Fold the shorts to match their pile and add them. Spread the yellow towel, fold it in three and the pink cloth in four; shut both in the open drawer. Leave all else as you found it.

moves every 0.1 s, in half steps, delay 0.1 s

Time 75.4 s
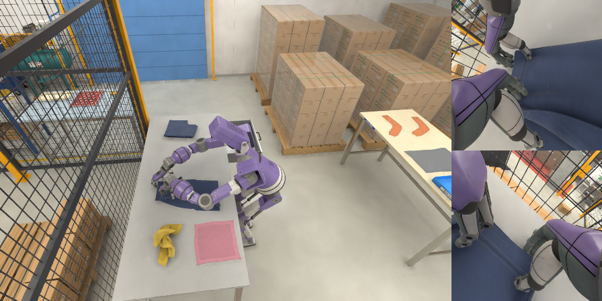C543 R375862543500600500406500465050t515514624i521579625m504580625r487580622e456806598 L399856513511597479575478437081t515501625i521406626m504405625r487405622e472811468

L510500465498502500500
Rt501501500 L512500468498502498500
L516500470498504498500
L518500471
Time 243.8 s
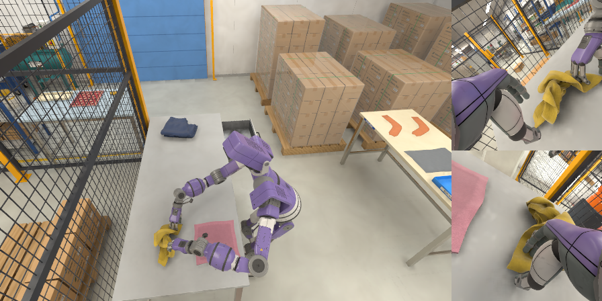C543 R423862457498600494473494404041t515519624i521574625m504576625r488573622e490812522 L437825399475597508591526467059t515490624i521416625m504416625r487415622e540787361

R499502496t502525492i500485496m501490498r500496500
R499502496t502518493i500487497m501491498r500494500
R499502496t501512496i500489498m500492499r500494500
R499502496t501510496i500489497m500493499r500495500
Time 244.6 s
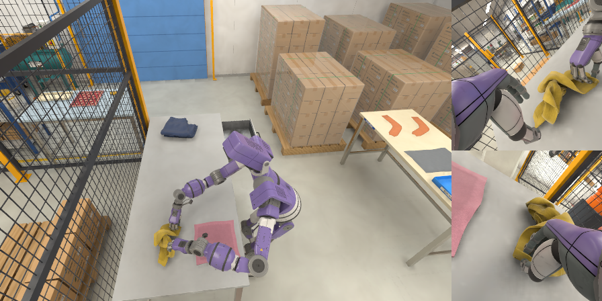C543 R422863455498600493473493404002t517544619i521560624m504562624r488562622e489811520 L437825399475597508591526467059t515490624i521416625m504416625r487415622e540787361

R499504496t501516493i500485495m500493498r500497500
R499504496
R499506496t501517492i500484494m501492497r500498500
R499506497t501518492i499484494r500498500
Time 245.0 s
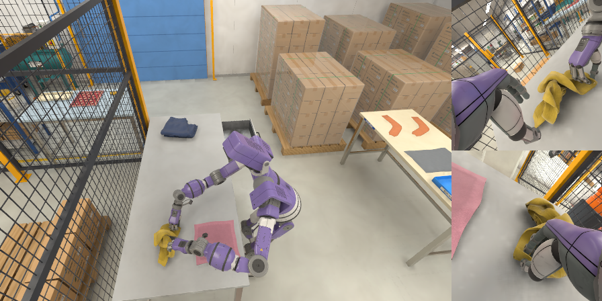C543 R422863454498600493473493404001t517544620i521560624m504561624r488559622e489811519 L437825399475597508591526467059t515490624i521416625m504416625r487415622e540787361

R499504497
R499504496i498484494m500492497
Ri499483494r500499499
hold
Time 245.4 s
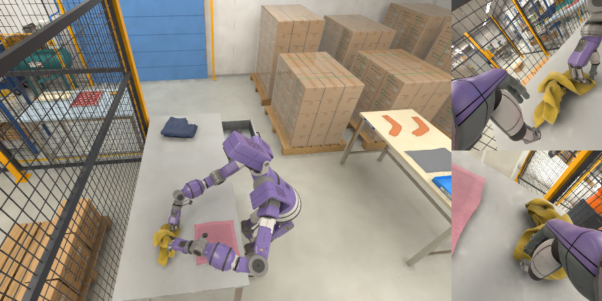C543 R422862453498600493473493404001t517545620i521560625m504561624r488557622e489810518 L437826399475597508591526467059t515490624i521416625m504416625r487415622e540787361

Rt501519491m501491497r500498500
Ri499482493
hold
Rt501520490m500491496
hold
Ri499482493
hold
Rt501521490r500499499
R500504500m501491496
R500498500r500499500
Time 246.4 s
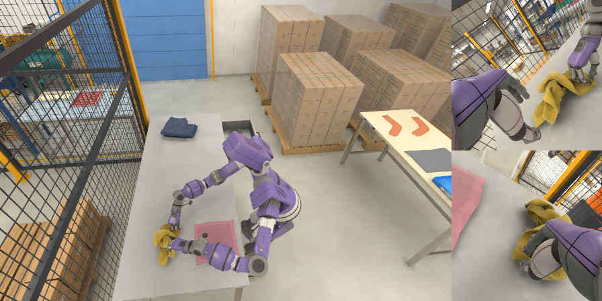C543 R421862453498600493473493404001t518544621i522559625m504560625r488555622e489810518 L437825399475597508591526467059t515490624i521416625m504416625r487415622e540787361

R500488500i498481492m501490496r500499500
R498476499m500490496
R496462499
R495454496r500499500
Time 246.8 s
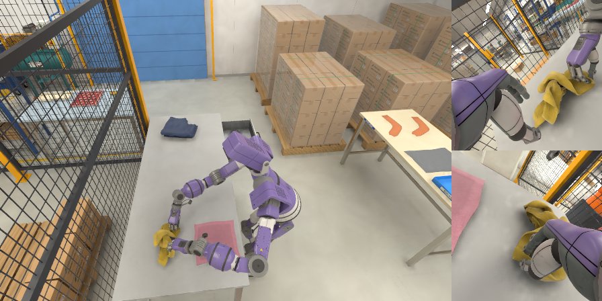C543 R421860453498600494473493404000t518544621i521560625m504560625r488555622e488810519 L437826399475597508591526467059t515490624i521416625m504416625r487415622e540787361

R495450496500502500500
R494446494498506499500
R494448494497510501500
R492450491496514501500
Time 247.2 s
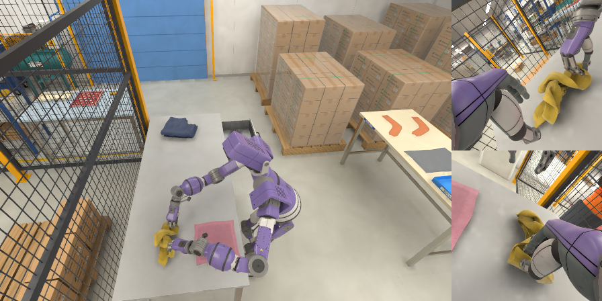C543 R420849452498600493471493405000t517544621i521560625m504559625r488554622e486808520 L437825399475597508591526467059t515490624i521416625m504416625r487415622e540787361

R491450489495518503500
R493456489495520503500
R493460489495518503500
R494472492496514501500
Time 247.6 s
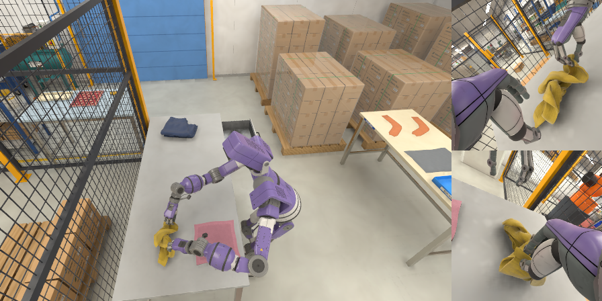C543 R418838450495599490459489409000t517544621i521560625m503560625r488554622e486807520 L437825399475597508591526467059t515490624i521416625m504416625r487415622e540787361

R496482494496510501500
R499490497
R501496498500502500500
hold
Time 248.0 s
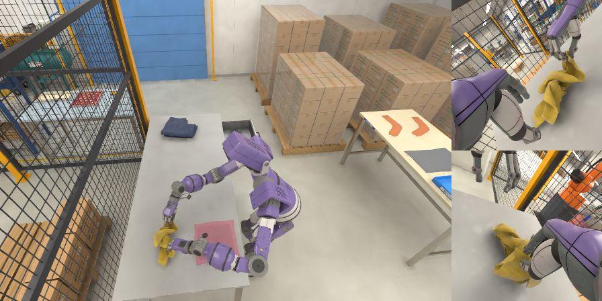C543 R417834449494599488452486413000t517544621i521560625m503560626r488554622e486808520 L437826399475597508591526467059t515490624i521416625m504416625r487415622e540787361

hold
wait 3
R500498500 L500498500
R498484499499500502500e502486501 L500484500e501498504
R497464501e505464497 L498464499499500502500e503488509
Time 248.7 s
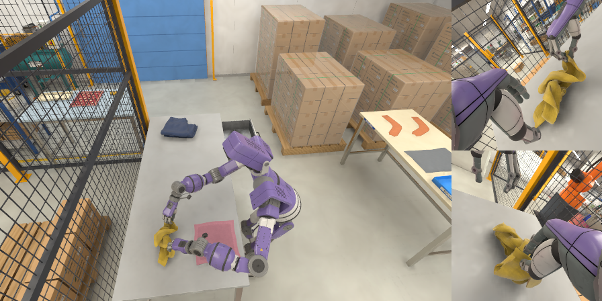C543 R417834449494599488452487413000t517544621i521560625m503560626r488554622e486807520 L437825399475597508591526467059t515490624i521416625m504416625r487415622e540787361

R497444501501500503500e508442494 L498446499499500504500e505476512
R500442500501500503500e509436492 L500442500e504470514
R500444500e511434491 L500444500e503468516
R500456500e514436490 L500458500500500500500e503470516
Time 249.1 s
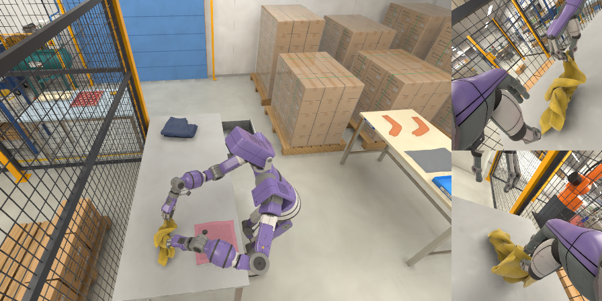C543 R417822449491599488453485413000t517544621i521560625m503560626r488554622e487797519 L436814399473596508590528467059t515490624i521416625m504416625r487415622e541782363

R502466501e517438487 L500466500e505474518
R502480501501500498500e523438482 L502476501501500498500e505478523
R502498501e522442478 L502496501501500496500e504488527
R504514499501500496500e516472484 L502514501e500502519
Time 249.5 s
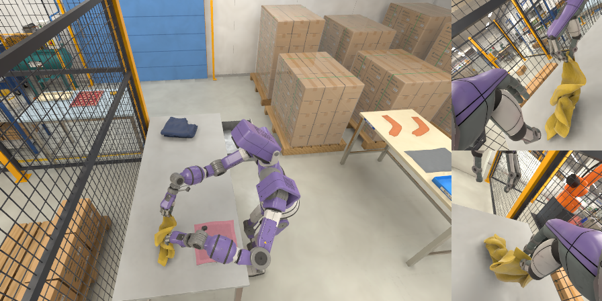C543 R417813449492599488453486413000t517544621i521560625m503560626r488554622e491782516 L436805399473596508590528467059t515490624i521416625m504416625r487415622e541776367

R502514501
R500508500 L500506500499500497500
hold
hold
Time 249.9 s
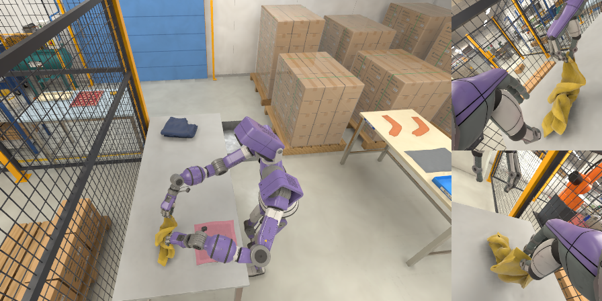C543 R417816449494599489452487413000t517544621i521560625m503560626r488554622e493779513 L437808399476597508591526467059t515490624i521416625m504416625r487415622e541777370

hold
hold
hold
hold
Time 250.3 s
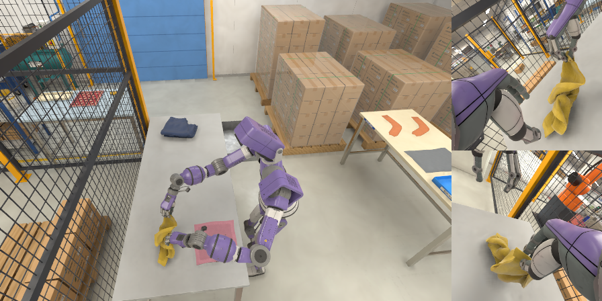C543 R417816449494599489452487413000t517544621i521560625m503560626r488554622e493779514 L437808399476597508591526467059t515490624i521416625m504416625r487415622e541777370

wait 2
R497486501497502501500
R496474501495504503500e496496513
R492460499493506502500e491492520
R489446501492508504500e490492518
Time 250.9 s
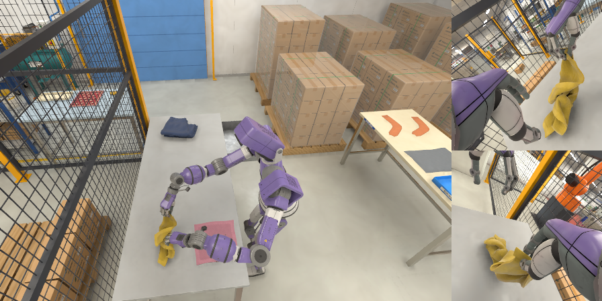C543 R417813449493599487451485414000t517544621i521560625m503560626r488554622e492779515 L436807399476597508591526467059t515490624i521416625m504416625r487415622e541776370

R489434503490510505500e493496515
R489422503489510509500 L500496500
R491424503489510509500
R491426501487510508500
